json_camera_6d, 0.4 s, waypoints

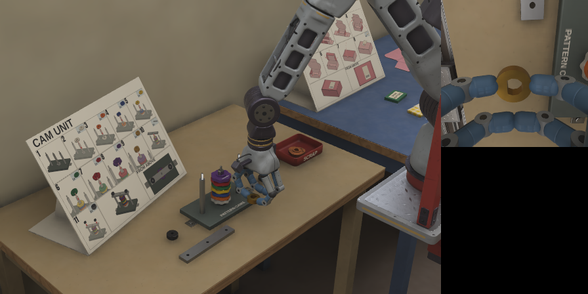R 93 126 1601, 0 87 49, -72 -34 60, 25, tips 19 -21 131, 18 20 131, -18 6 126, -18 -7 126. Base. Camera 1746, 1 -87 -49
{"arm": {"position": [0.093, 0.126, 1.601], "rotation": [-0.689, 0.353, -0.633, -0.724, -0.340, 0.600], "gripper": 0.025, "thumb": [0.019, -0.021, 0.131], "index": [0.018, 0.020, 0.131], "middle": [-0.018, 0.006, 0.126], "ring": [-0.018, -0.007, 0.126]}, "base": [0.000, 0.000, 0.000]}

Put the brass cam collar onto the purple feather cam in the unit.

{"arm": {"position": [0.037, 0.048, 1.620], "rotation": [-0.700, 0.348, -0.624, -0.715, -0.343, 0.610], "gripper": 0.011, "thumb": [0.019, -0.005, 0.122], "index": [0.018, -0.005, 0.117], "middle": [-0.018, -0.004, 0.120], "ring": [-0.018, 0.003, 0.120]}, "base": [0.000, 0.000, 0.000]}
